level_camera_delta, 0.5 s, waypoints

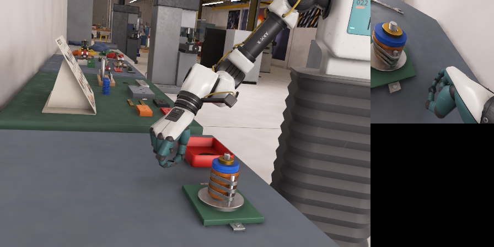R -2 303 764, -1 100 0, -59 0 -81, 7, tips 18 31 106, 18 61 108, 6 45 63, -10 43 56, -22 42 50. Base. Camera 333, 3 25 97, 99 -11 0

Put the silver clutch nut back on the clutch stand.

R513425485500430500493t500502498i501495498m500500500r500500500l501500500 B500500500
